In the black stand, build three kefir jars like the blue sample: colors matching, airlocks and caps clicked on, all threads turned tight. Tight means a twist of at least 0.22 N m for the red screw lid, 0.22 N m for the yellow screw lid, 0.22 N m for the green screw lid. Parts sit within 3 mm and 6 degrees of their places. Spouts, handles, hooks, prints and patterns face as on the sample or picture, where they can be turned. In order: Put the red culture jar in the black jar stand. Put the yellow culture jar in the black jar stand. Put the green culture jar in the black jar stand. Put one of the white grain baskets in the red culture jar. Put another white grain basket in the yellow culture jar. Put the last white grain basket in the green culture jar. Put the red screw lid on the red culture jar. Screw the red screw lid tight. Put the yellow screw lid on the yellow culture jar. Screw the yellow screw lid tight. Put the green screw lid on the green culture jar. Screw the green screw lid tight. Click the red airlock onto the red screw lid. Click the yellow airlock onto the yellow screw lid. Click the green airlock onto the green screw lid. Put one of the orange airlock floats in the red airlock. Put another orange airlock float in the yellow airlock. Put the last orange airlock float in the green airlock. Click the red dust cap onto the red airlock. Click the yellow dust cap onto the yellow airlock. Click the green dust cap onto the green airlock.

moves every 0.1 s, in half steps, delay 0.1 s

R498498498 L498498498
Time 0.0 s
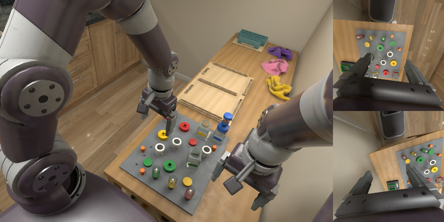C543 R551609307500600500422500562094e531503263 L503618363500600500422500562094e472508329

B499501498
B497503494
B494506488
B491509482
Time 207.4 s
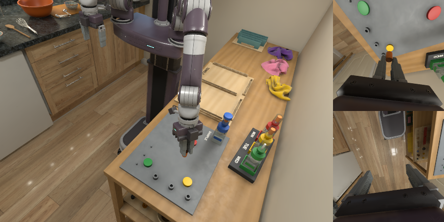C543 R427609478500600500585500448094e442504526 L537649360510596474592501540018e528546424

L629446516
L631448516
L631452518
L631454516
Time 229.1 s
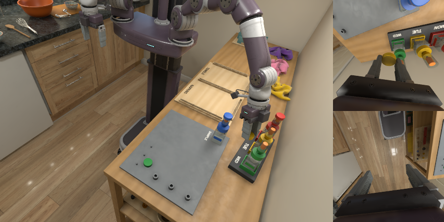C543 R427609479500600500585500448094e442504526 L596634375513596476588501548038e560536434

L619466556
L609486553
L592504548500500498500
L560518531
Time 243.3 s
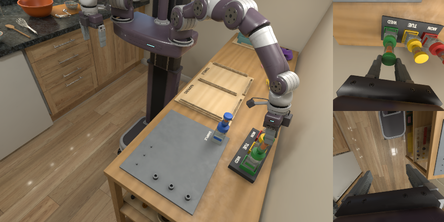C543 R427609478500600500585500448094e442504526 L612634369521596482566500575038e567547432

hold
hold
L496496504
hold
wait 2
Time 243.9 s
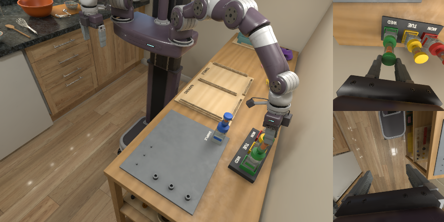C543 R427609478500600500585500448094e442504526 L612634369521596482566500575038e567547432

L500502502494500492500
L498508502487500487500
L496508504485500485500
L496508506487500485500
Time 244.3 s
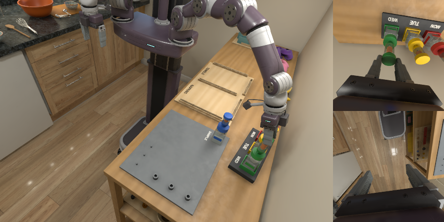C543 R427609478500600500585500448094e442504526 L612636369527593476566500575038e566545433

L496508504491500488500
L498506502
L502502500498500500500
L504500500
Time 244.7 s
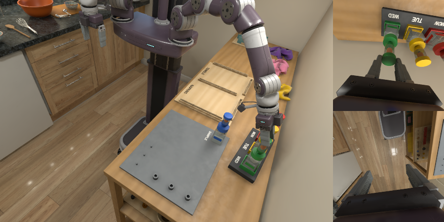C543 R427609478500600500585500448094e442504526 L611638369533590471566500575038e564544434

L502500500
L502500500
L502500502504500504500
L500502502508500510500
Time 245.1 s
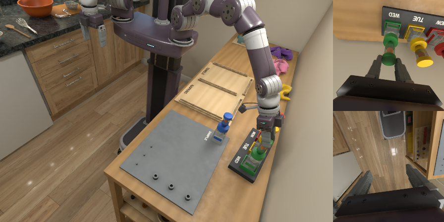C543 R427609478500600500585500448094e442504526 L612639369532590471566500575038e564545433

L500502502515500515500
L498502504517500519500
L498500502511500514500
hold
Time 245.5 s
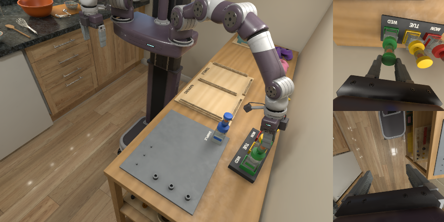C543 R427609478500600500585500448094e442504526 L612640369521596481566500575038e567550431

hold
hold
hold
L498502502
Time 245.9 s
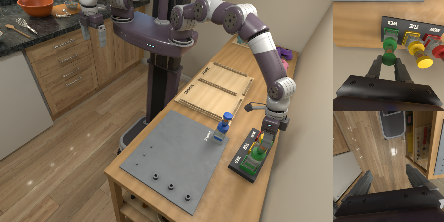C543 R427609479500600500585500448094e442504526 L612639369521596482566500575038e567551431

L500506502
L500510502
L500514504
L498522504
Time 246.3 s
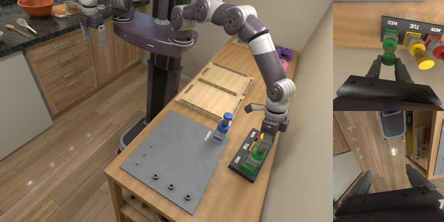C543 R427609479500600500585500448094e442504526 L612641369521596482566500575038e568552430

L498530504
L500536502
L500536502
hold
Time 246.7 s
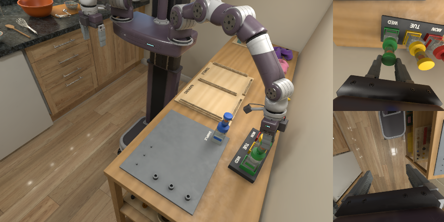C543 R426609479500600499585499448094e442504526 L612641369522596480566500575038e568553430

hold
L498524504
L498514504
L498506504
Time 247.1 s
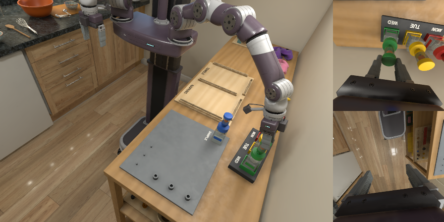C543 R426609479500600500585500448094e442504526 L612641369522596480566500575038e568553430

L498498504
L498496504
hold
hold
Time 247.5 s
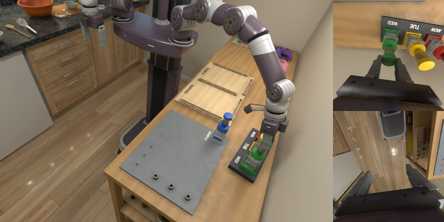C543 R427609478500600500585500448094e442504526 L612641369521596482566500575038e568552431

hold
hold
L498494504
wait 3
L498494504500500500522
hold
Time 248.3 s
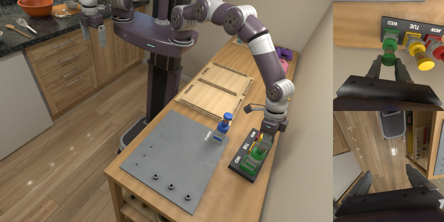C543 R427609478500600500585500448094e442504526 L612641369521596482566500575038e568551431

L498496504
hold
L500492504
L500478504
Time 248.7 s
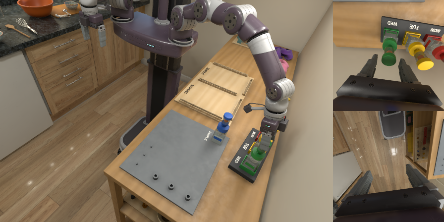C543 R427609479500600500585500448094e442504526 L612641369521596482566500575060e567551431

L496452506
L491426514
L478412533
L461414562
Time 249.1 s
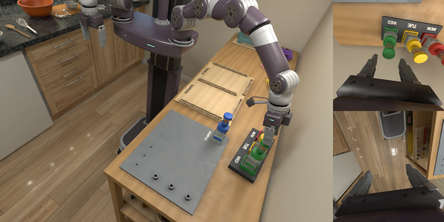C543 R427609478500600500585500448094e442504526 L611631370521596481566500575060e566544433

L446430585
L437452597
Re500502500 L439478597e463426558
L444506587
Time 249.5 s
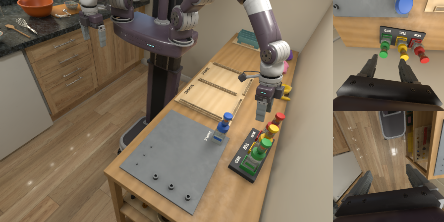C543 R427609479500600500585500448094e442504526 L600616386521596481566500575060e558523446

L459522562
L480530535
L493524514
L496510506
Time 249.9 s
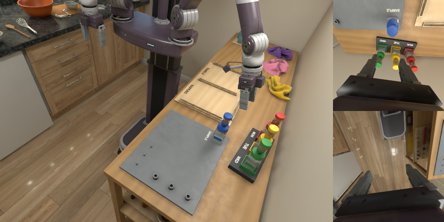C543 R427609479500600500585500448094e442504526 L592620400521596481566500575060e554516453

hold
hold
hold
hold
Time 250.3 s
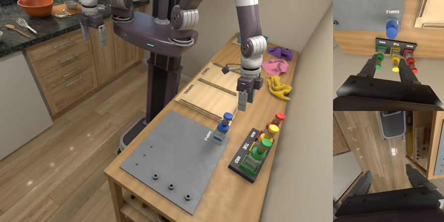C543 R427609478500600500585500448094e442504526 L591621400521596482566500575060e554516452

hold
hold
hold
L498498502
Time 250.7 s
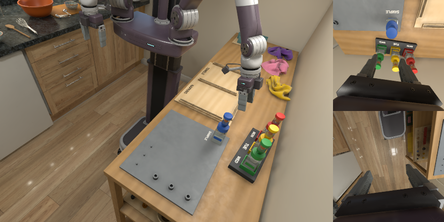C543 R427609478500600500585500448094e442504526 L592621400521596482566500575060e554517452

hold
hold
hold
hold
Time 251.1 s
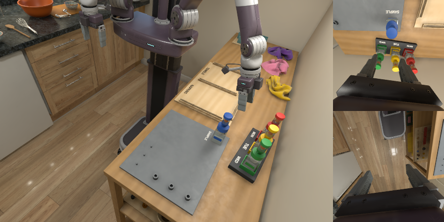C543 R427609479500600500585500448094e442504526 L591621400521596482566500575060e554517452

hold
hold
hold
hold
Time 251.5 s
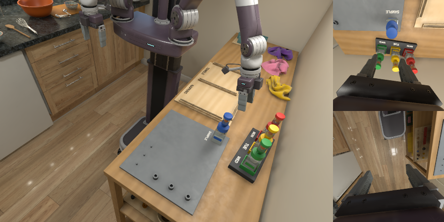C543 R427609478500600500585500448094e442504526 L591621400521596482566500575060e554517452

done
